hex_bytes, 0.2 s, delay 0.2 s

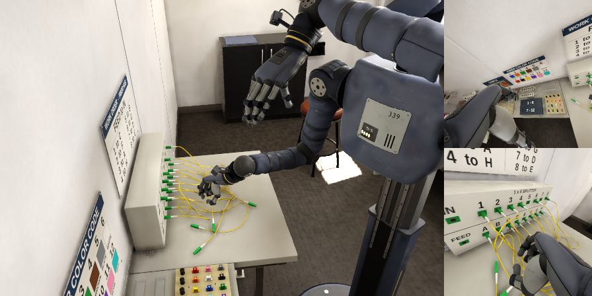R -98 795 909, -35 90 -27, -61 0 79, 8, tips 17 31 107, 18 63 107, 7 44 74, -10 40 66, -21 39 60. L 89 316 657, 0 100 0, 84 0 54, 96, tips 15 12 123, 21 -106 124, 4 -106 125, -13 -107 122, -28 -104 102. Base. Camera 1787, -2 53 85, 100 5 0

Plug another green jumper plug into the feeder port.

9296948FC85E813738EAF800800800800800800800800800800800800800800800800800800800800800000800800800800800800800800800800800800800800800800800800
